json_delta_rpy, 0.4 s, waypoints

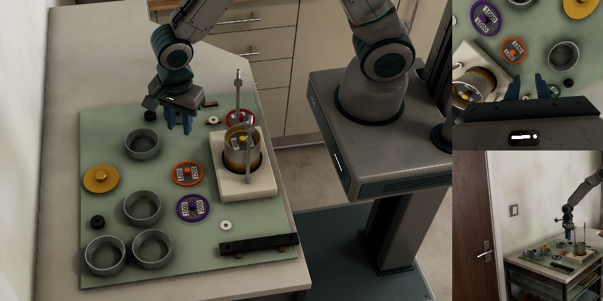R 511 17 113, -1 0 -100, 80 -60 -1, 29. Base. Camera 580 893 1059, -13 -63 -76, -98 19 0

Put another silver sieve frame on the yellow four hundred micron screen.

{"arm": {"position": {"x": 73.9, "y": -34.9, "z": -33.3}, "rotation": {"roll": -0.1, "pitch": -0.5, "yaw": 0.1}, "grip": 0.75}, "base": {"forward": -0.1, "left": 0.0, "turn_left": 0.0}}
